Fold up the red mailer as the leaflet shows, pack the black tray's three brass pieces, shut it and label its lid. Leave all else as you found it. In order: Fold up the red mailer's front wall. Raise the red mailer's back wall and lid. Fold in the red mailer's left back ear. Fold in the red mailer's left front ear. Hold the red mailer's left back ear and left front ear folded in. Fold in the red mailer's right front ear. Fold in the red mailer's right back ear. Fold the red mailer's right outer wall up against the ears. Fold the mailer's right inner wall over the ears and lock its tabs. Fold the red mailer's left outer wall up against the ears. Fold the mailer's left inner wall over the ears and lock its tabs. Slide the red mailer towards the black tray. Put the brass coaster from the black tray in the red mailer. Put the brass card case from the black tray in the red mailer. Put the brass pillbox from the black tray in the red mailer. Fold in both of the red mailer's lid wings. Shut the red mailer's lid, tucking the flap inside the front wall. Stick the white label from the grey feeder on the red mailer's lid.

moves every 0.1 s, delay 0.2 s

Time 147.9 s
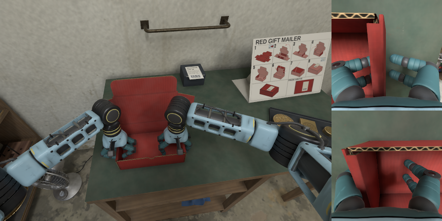C547 R510646334499600501401499488070t519457631i519544629m481546630r481459629e579588302 L457650328503598482401501488014t519512607i519482605m481482604r481512607e410593277

hold
R499502503499500500500 L499501502499500501500i500503499m500503500
L499502503499500500500
R499502502500500499500 L499503503499500500500i500504499
Li500504499m500504500
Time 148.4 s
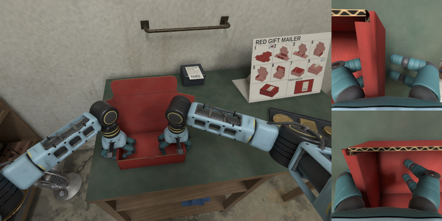C547 R510645334498600500401498488070t519457631i519543630m481545630r481459629e580588302 L457650328506599485401504487015t519512607i519481606m481481605r481512607e409594275

L500503499i500504499
R500502500 L500502499t500510501i500496503m500496504r500511501
L500500499t500511502i500493505m500493507r500512502
L500497499497501502500t500510502i500491505m500491508r500511502
L502494500494502504500m500489508r500508502
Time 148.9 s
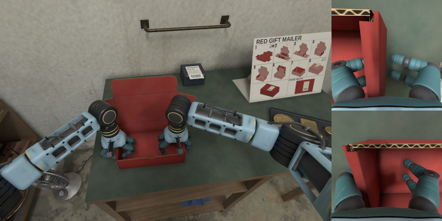C548 R510645334498600500401498488070t519457631i519543630m481545630r481459629e580587301 L457650328507599485401505487020t519517607i519481607m481482606r481516607e409594274

L504493500493502505500i500498500m500488507r500504501
L503495500494502505500i500500498m500489505r500501500
Lm500491504
Lm500493502
L501500499
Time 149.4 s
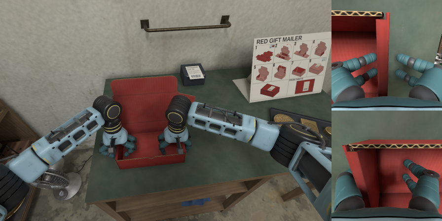C548 R510645334498600500401498488070t519457631i519543630m481545630r481459629e580587301 L457648328502598478401499488033t519524609i519475610m481472613r481525609e412592277

L501500499500500500500m500496501
hold
Lm500497500
R501501499 L500501499t500496500i500504500m500499499r500496500
R501489499 L501502499t500495500i500505500m500503497r500495500
R501472498500500498500 L502503498501500500500t500495500i500505500m500503497r500495500
R505451499500499498500t500499500i500501501r500497502 L502504497501500499500t500495500i500505500m500503497r500495500
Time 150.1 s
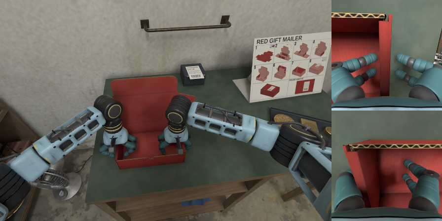C548 R510645334498600500401498488070t519457631i519543630m481545631r481459629e580587301 L458647327501598478401499489030t519522609i519477609m481471613r481523609e412592277

R512439499500497498500 L502504496t500495500i500505500m500503498r500495500
R530444501500493498500 Lt500495500i500505500m500503498r500495500
R550457504500488498500 Lt500495500i500505500m500504499r500495500
R568472507500482499500 L501502498500501500500t500495500i500505500m500504499r500495500
R579481510499479499500 Lt500495500i500505500m500505500r500495500
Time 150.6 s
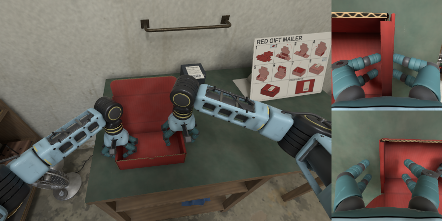C548 R516625334500600501401501483071t519456631i519544631m481544631r481456631e584581303 L458648327502598479401500489014t519515609i519484609m481476609r481516609e412593277

R582490514499476499500 L501502498t500495500i500505500m500505500r500495500
R583497519499475499500 L501502499500500500500t500501500i500499500m500505500r500495500
R581504524500473499500 L500502505500499500500i500499500m500505500r500501500
R580509529500472499500 L499502513m500505500
R579513532500471499500 L499502519500498500500m500505500
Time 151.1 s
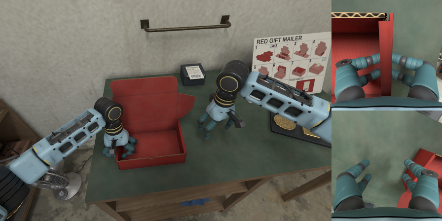C548 R549619340501600500412501453072t519456631i519544631m481544631r481456631e605573292 L458648327502598479401500489008t519511610i519487610m481482609r481511610e412593277

R579514533500470499500e513489487 L498502521m500505500
R578514533500471499500e508491492 L498502516499498500500m500505500
R575513531501472499500 Lt500498499i500503499m500502499r500498499
R566512527501475499500 Lt500493495i500511493m500509493r500489493
R554510522501479499500 L499502500t500488490i500517485m500515486r500483485
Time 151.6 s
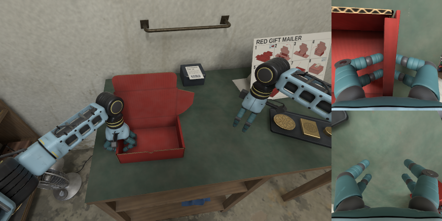C548 R582625353500600500440500420072t519456631i519544631m481544631r481456631e614568284 L458649334502598480401500487010t519513609i519487610m481488609r481512609e415591280

R535506515501486498500 Lt500487489i500518483m500518483r500482483
R518503507 Li500516484r500483484
Li500516485
Lr500484485
Lt500489491
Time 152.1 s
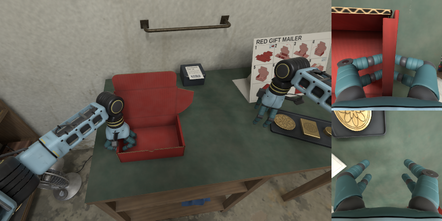C548 R600628361501600500460501408072t519456631i519544631m481544631r481456631e613567285 L458649335502598480401500487003t519510608i519491607m481490608r481509608e416591280

hold
hold
hold
R497498500
hold
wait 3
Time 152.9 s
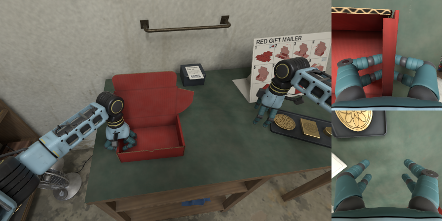C548 R599628361502600501460501408072t519456631i519544631m481544631r481456631e613567285 L458649335502598480401499487003t519510608i519491608m481490608r481509608e416591280

B500498500
B500489500
B500475500
B500461500
B500452500
B500447500
